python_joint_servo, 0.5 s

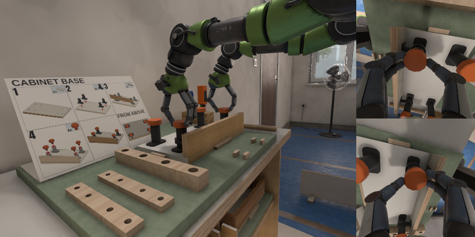R joints -7 28 65 6 -61 168, 669 -140 957, -14 -4 -99, -94 -30 14, 41, tips 0 -30 145, 12 29 147, -12 28 147. L joints -8 28 65 -7 -61 -168, 669 150 957, -14 -1 -99, 99 6 -14, 41, tips 0 29 145, 12 -29 146, -12 -29 147. Torso joints 782. Base. Camera 287 613 1077, 63 -75 -18, -77 -64 -6
right.servo_j([-0.126, 0.491, 1.129, 0.110, -1.071, 2.931])
right.gripper.move(0.041)
right.move_thumb(0.000, -0.030, 0.145)
right.move_index(0.012, 0.029, 0.147)
right.move_middle(-0.012, 0.028, 0.147)
left.servo_j([-0.133, 0.482, 1.141, -0.118, -1.071, -2.924])
left.gripper.move(0.041)
left.move_thumb(0.000, 0.029, 0.145)
left.move_index(0.012, -0.029, 0.146)
left.move_middle(-0.012, -0.029, 0.147)
torso.move(0.782)
base.move(0.000, 0.000, 0.000)

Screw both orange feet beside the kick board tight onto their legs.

right.servo_j([-0.109, 0.507, 1.105, 0.272, -1.124, 2.605])
right.gripper.move(0.046)
right.move_thumb(0.000, -0.033, 0.145)
right.move_index(0.012, 0.032, 0.147)
right.move_middle(-0.012, 0.031, 0.147)
left.servo_j([-0.150, 0.496, 1.119, -0.280, -1.124, -2.600])
left.gripper.move(0.046)
left.move_thumb(0.000, 0.033, 0.145)
left.move_index(0.012, -0.032, 0.146)
left.move_middle(-0.012, -0.032, 0.147)
